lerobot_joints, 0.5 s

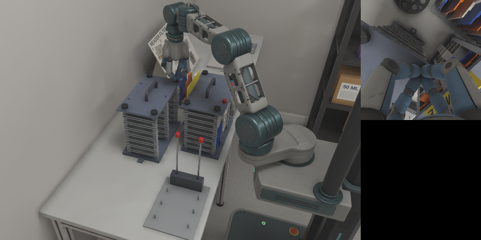R joints -38 73 29 65 0 86 156, 559 -149 257, 1 0 -100, -99 17 -1, 7, tips 0 -13 154, 13 0 155, 0 13 154, -13 0 155. Torso joints 575. Base. Camera 167 965 951, 25 -75 -62, -95 -32 1
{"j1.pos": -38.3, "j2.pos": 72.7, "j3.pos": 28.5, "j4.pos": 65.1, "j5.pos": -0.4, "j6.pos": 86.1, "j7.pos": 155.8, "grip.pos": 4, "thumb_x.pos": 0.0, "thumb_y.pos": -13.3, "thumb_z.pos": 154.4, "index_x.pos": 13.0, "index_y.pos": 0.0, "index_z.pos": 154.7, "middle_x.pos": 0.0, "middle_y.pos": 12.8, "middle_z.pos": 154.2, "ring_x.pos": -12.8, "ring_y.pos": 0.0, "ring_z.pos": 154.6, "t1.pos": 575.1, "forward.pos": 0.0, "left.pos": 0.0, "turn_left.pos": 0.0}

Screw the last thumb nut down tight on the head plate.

{"j1.pos": -38.4, "j2.pos": 72.8, "j3.pos": 28.4, "j4.pos": 65.3, "j5.pos": -0.4, "j6.pos": 86.0, "j7.pos": 155.7, "grip.pos": 19, "thumb_x.pos": 0.0, "thumb_y.pos": -26.5, "thumb_z.pos": 157.6, "index_x.pos": 26.5, "index_y.pos": 0.0, "index_z.pos": 157.1, "middle_x.pos": 0.0, "middle_y.pos": 26.4, "middle_z.pos": 157.5, "ring_x.pos": -26.5, "ring_y.pos": 0.0, "ring_z.pos": 157.0, "t1.pos": 575.3, "forward.pos": 0.0, "left.pos": 0.0, "turn_left.pos": 0.0}
